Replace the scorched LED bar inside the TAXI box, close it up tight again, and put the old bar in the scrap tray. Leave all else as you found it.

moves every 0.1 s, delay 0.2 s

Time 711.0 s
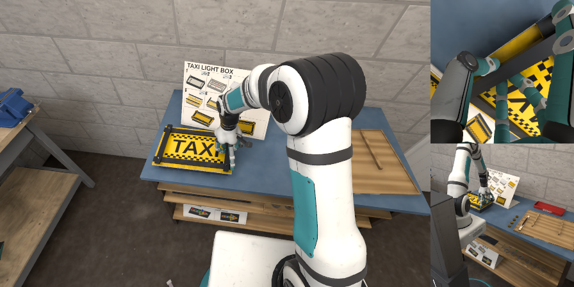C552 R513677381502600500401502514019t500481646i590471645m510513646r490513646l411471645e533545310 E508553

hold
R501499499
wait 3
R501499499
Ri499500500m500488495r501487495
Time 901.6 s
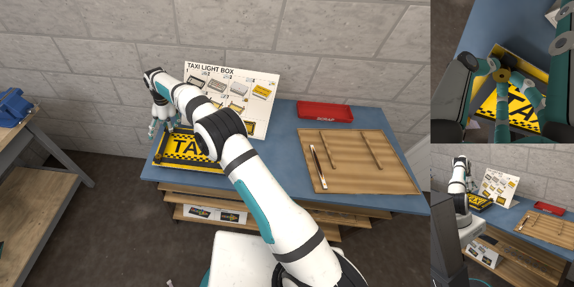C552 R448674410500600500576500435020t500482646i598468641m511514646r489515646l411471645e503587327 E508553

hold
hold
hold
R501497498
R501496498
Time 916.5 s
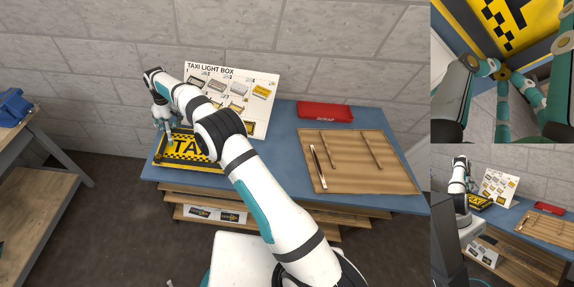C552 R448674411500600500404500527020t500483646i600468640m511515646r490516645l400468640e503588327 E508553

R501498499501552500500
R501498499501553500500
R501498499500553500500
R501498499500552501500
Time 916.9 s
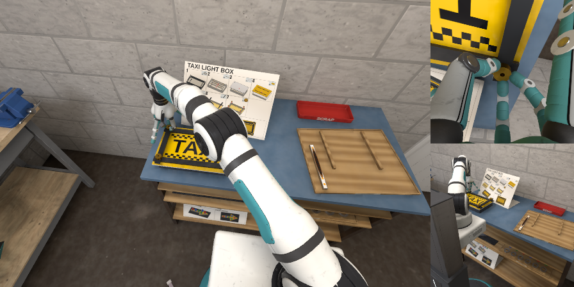C552 R448674411500600500451500587020t500482646i600468640m511515646r490515645l400468640e503588327 E508553

R502498499500552501500
R502498499500552500500
R501498499500552500500i499500500r505489494
R501498499501552500500
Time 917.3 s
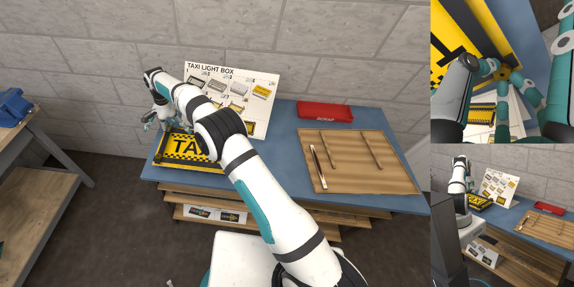C552 R448674411500600500525500597020t500482646i600468640m511515646r490515645l400468640e503588327 E508553

R502498499501552500500
R502498499500553500500i496501502
R502498499500553500500i494502503r506490494
R502498499500552500500
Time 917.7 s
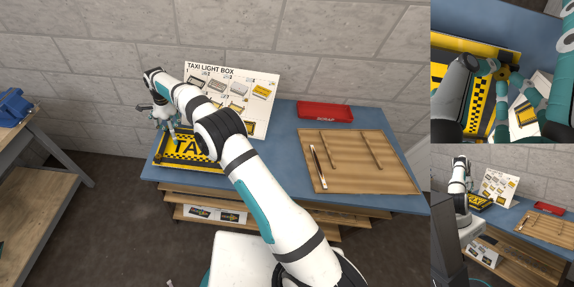C552 R448674411500600500586500551020t500482646i598468641m510515646r489515646l400468640e503588327 E508553

R501498498500552500500i495502503
R501498498500552500500i495502502
R501498498501552500500
R501498498501552500500
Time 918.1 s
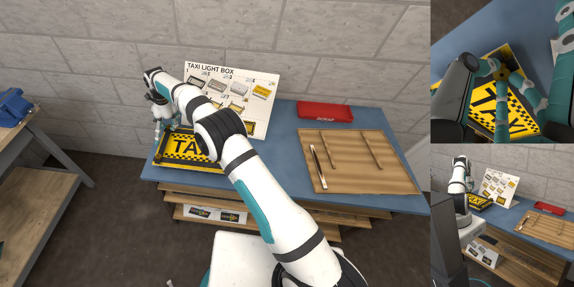C552 R448674411500600500597500477020t500482646i591471644m510515646r489515646l400468640e503588327 E508553

R501498499500539500500
R501498499500518500500
hold
hold
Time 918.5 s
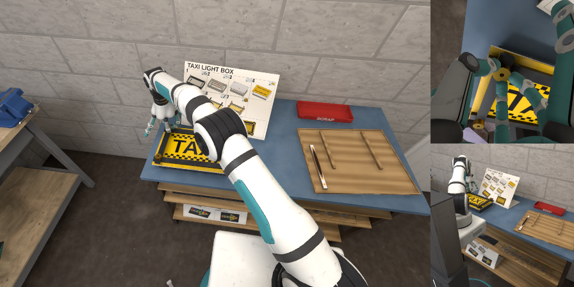C552 R448674411500600500571500430020t500482646i589471645m510515646r488515646l400468640e503588327 E508553

R501498498500498500500t500509495m495493496r505493496
R501498498500493500500t500503499m499498499r501498499
R501498499500476500500t500499500m500501500r500501500
R501498499500458500500r500501500
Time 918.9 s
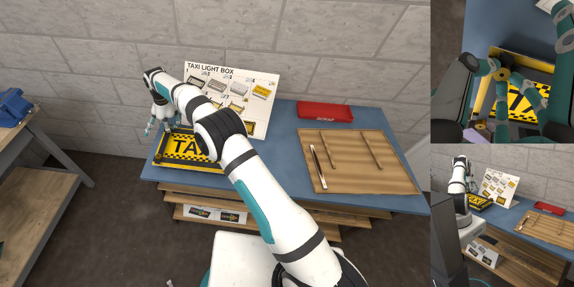C552 R448674411500600500574500433021t500482646i589471645m510516646r488515646l400468640e503588327 E508553

R501499498500450500500t500499500m501500500r500501500
R501499498500448500500
R501499498500448500500t500497499i503499499m503502499r499502499l498499499
R502499499500448500500
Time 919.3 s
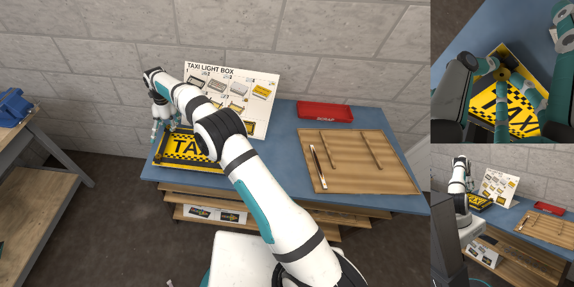C552 R448674411500600500600500494025t500480647i589472645m510517647r487517646l400468640e503588327 E508553

R502499499500448500500r499501500
R501498498500448500500t500499501i510497494m501501501l495499496
R501498498500448500500i513496492r500501501l495499497
R501498499500448500500i513496492m501500501l490497492
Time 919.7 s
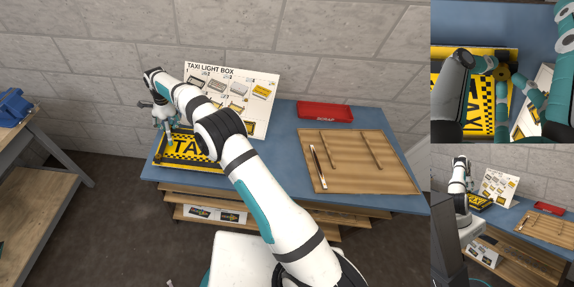C552 R448674411500600500576500566030t500477646i594470643m513519646r486518646l400467640e503588327 E508553

R501499499500448500500i510496493l492497493
R501499498500448500500i509497493l492497493
R501499498500448500500t500499500
R501498499500448500500i504499496
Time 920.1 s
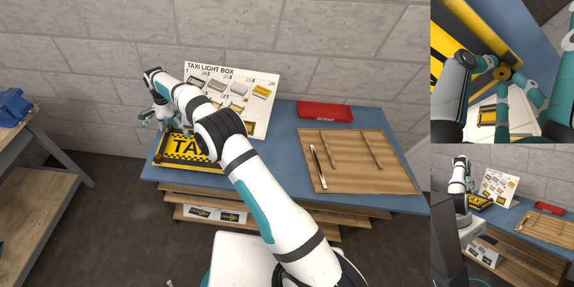C552 R448674411500600500508500600031t500477647i609465633m514519647r486519646l390464632e503588327 E508553

R501499499500448500500
R501499498500448500500i501499498
R501499498500448500500i502499498
R501498498500448500500i502499498
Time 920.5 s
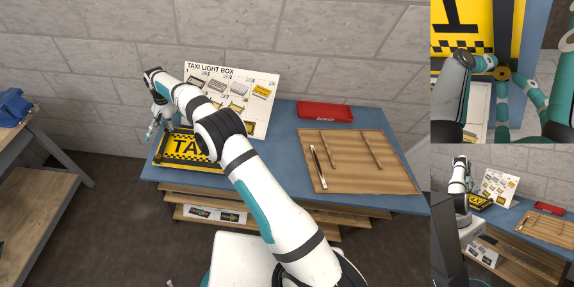C552 R448674411500600500436500577031t500476647i609465632m514519647r486519646l388463630e503588327 E508553

R502498499500448500500
R502498499501448500500i504499496
R501499498501448500500
R500499498500448500500
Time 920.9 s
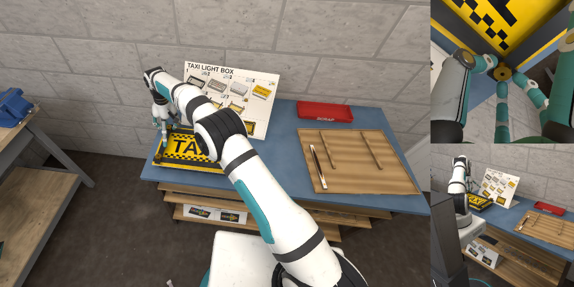C552 R448674411500600500401500511031t500476647i609464632m514519647r486519646l388463630e503588327 E508553

R501499499500448500500i503499497
R501499499500448500500
R501498498501448500500
R501498498501448500500
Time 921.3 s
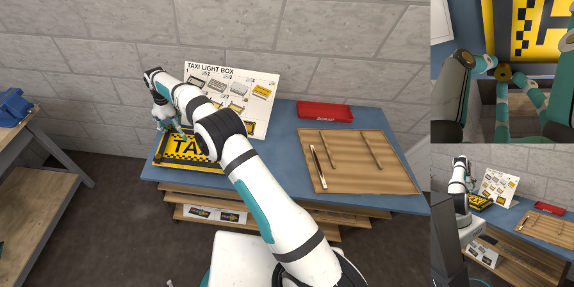C552 R448674411500600500421500438031t500476647i610465632m514519647r486519646l388463630e503588327 E508553

R501498498500449500500
R501499499500449500500
R501499499500448500500
R502498499500461500500
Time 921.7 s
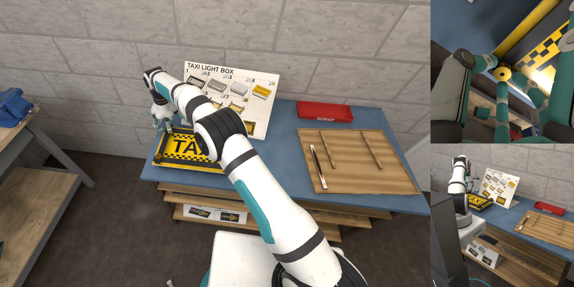C552 R448674411500600500486500401031t500476647i610465632m514519647r486519646l388463630e503588327 E508553

R502498498500482500500
hold
hold
Rt500501500
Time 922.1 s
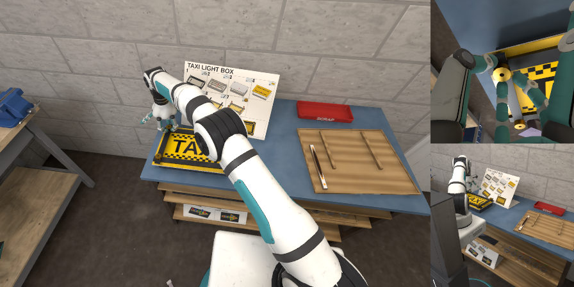C552 R448674411500600500521500402031t500476647i610465632m514519647r486519646l388463630e503588327 E508553

R501499499t500504500m498497500r502497500
R500499499501501500500t500505500m497496500r503496500
R500499498501502500500t500505500m497496500r503496500
R501499498500504500500t500505500m497495500r500499500
R501499499500510500500t500504498m498497498r502498498
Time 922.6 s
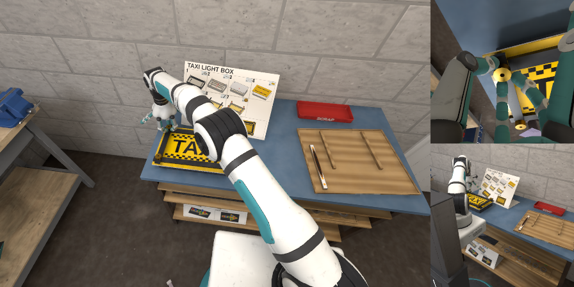C552 R448674411500600500520500402024t500480647i610465632m512516647r488516647l388463630e503588327 E508553

R501500499500518500500t500510494i500500499m494493495r505493495l502501502
R501499498500533500500t500514491i497501503m491489492r508488493l505502505
R501499498500546501500t500511494i495502504m492492494r506491495l507503506
R501498498500552501500t500511494i495501504m491492494l507502506
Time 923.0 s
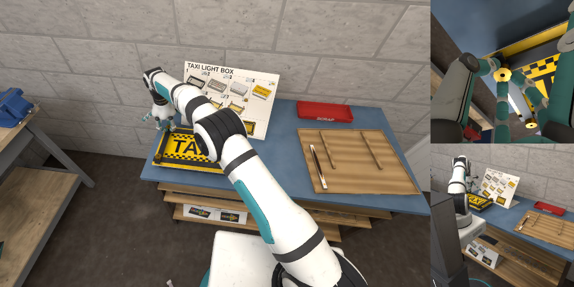C552 R448674411500600500491500400021t500483646i607465634m512514647r489516646l389464631e503588327 E508553

R501498498500553500500t500513492i495501504m490492493r506490494l506502505
R500498499500553500500t500515491i494502504m489490492r507489493l506502505
R500498499500553500500i497501502m489490492r508488493
R500498499500554500500i498501501
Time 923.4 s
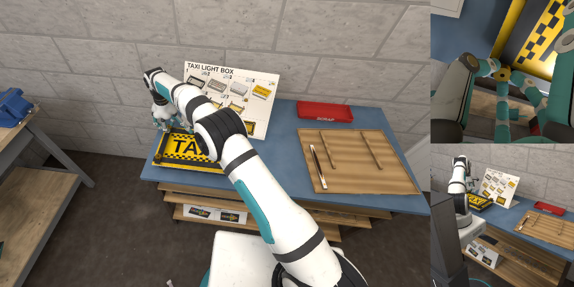C552 R448674410500600500424500435021t500483646i601467639m512514646r489515646l397467638e503588327 E508553

R500498499500554500500i496501502m488490492
R500498499501553500500
R501498499501553500500i495502503
R501498499500553501500i495502503
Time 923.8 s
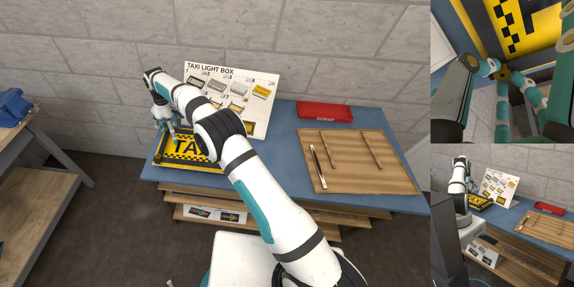C552 R448674411500600500400500509020t500482646i597469641m512514646r490515646l400468640e503588327 E508553

R501498499500554501500
R501498499500554500500
R501498499500553500500
R501498499501553500500
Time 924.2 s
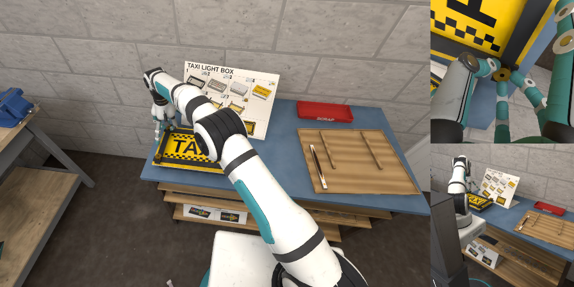C552 R448674410500600500436500577020t500482646i592470644m512514646r489515646l400468640e503588327 E508553

R501498499501554500500
R501498499500554501500i499500500m487491492
R501498499500553501500
R502498499500553500500
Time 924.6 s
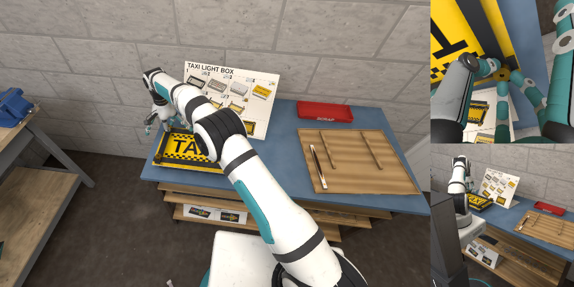C552 R448674410500600500510500600020t500483646i591470644m512514646r489515646l400468640e503588327 E508553

R502498499500553500500i498501501m487492492r506487492
R502498499500554500500
R501498499500554500500r502485493
R502499497500554500500
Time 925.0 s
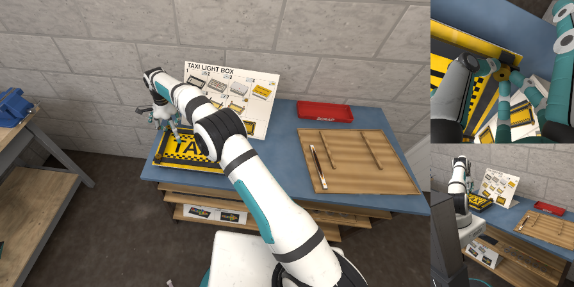C552 R448674411500600500577500563020t500483646i590471645m511513645r493518646l400468640e503588327 E508553

R503498497500554500500t501515491m487495494r498482493
R502498495500554500500
R501499495500554500500t501515491m490497495r497481493
R501499494500554500500t501515491r496480492
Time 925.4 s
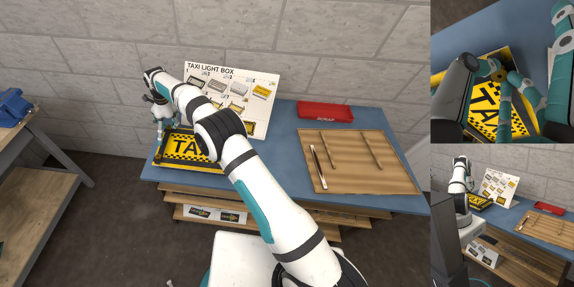C552 R448674411500600501599500489018t500483646i589471645m510511644r495518645l400468640e503588327 E508553

R500500494499550500500
R498501494499531500500t501514492m495499499r493480493
R497503495499512500500t500510494m497495497r501488494
R497503495
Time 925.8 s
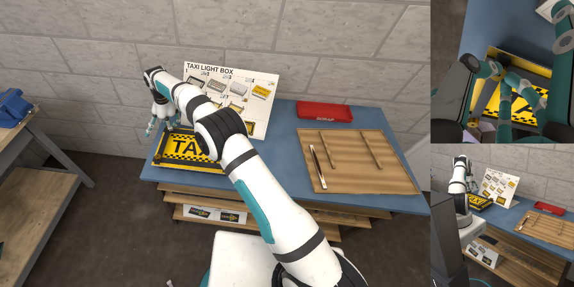C552 R448673411500600501572500431011t500487643i589471645m507509642r496516644l400468640e503588327 E508553

hold
R501499499500500500500
hold
hold
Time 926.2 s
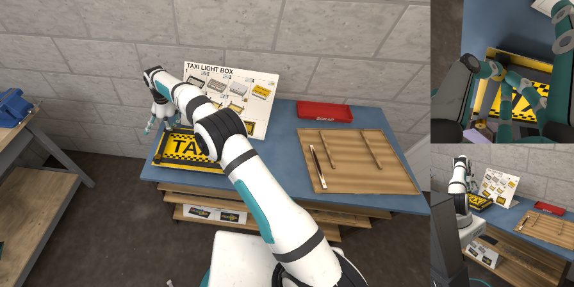C552 R448673411501600500570500429012t500487643i589471645m508509643r497517644l400468640e503588327 E508553

hold
R501499499500500500500
hold
hold
hold
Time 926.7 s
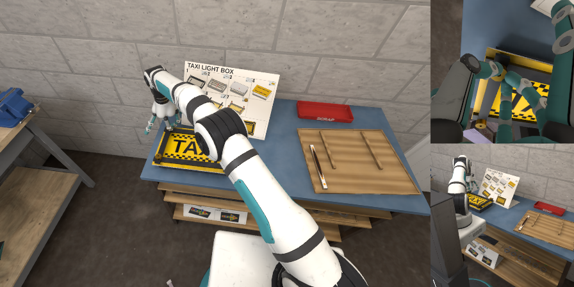C552 R449673412501600500570500428011t500488643i589471645m507509643r496517644l400468640e503588328 E508553

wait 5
R500500498t500508495i502499499r501488495
R499502496500499501500t500500499i510496494m501502500r497494498l495498496
R498503495t500490503i513495492m506509503r492501501l491497493
Rt500486504i520493486m508512504r489505502l492497494
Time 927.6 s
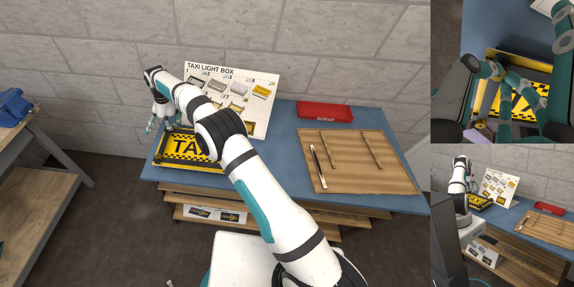C552 R449673412501600501570500429011t500488643i590471645m507509643r496517644l400468640e503588328 E508553

Rt500485505r488505503l494498495
Rt500490503i510497492r491505503l495498495
Rt500498501r497502501l496498496
Rt500501499l497499497
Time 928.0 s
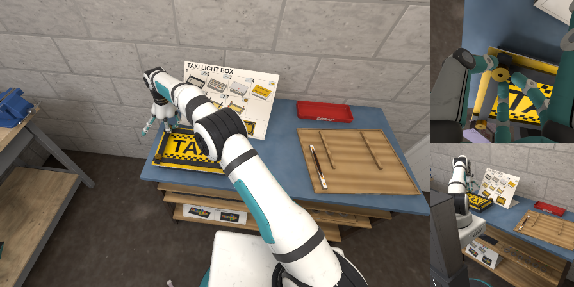C552 R448674411500600500571500429034t500474647i611464631m514519646r485521646l391465633e503588327 E508553

R502496498t500502499
R502489497r501499500
R508486492l497499497
R519489484
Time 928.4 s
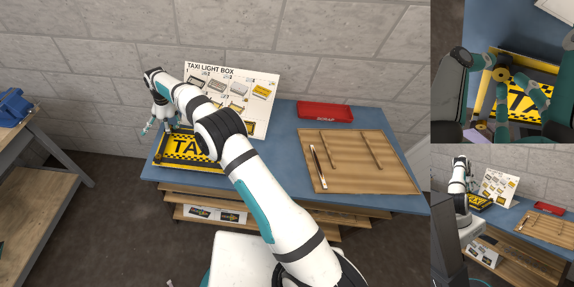C552 R448673411500600500571500429037t500474647i613463629m515520646r484522647l389464631e503586327 E508553

R529492477
R535493472
R538493469
R538493469
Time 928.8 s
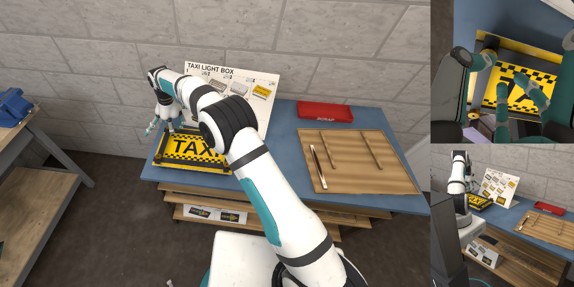C552 R457669404500600501571501429036t500474646i613463629m515520646r484521647l389464631e510568321 E508553

R535494471
R527496477
R518497485
R509498493
